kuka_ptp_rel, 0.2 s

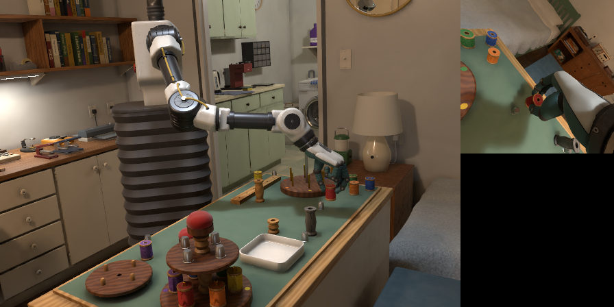R joints 3 50 77 40 -49 17, 444 -588 81, -1 -1 -100, 92 -39 0, 21, tips 15 28 124, 24 63 125, 6 66 125, -10 41 57, -21 40 52. Torso joints 446. Base. Camera 17 -1673 479, 13 96 -24, 99 -15 -7

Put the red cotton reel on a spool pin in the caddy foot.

PTP_REL {A1 -6.91, A2 1.31, A3 11.42, A4 -9.58, A5 -5.75, A6 19.60}
GRIP(6.5)
SET_ring({ring_x 0.1, ring_y 0.7, ring_z -0.9})
SET_little({little_x -0.4, little_y 0.9, little_z -1.1})
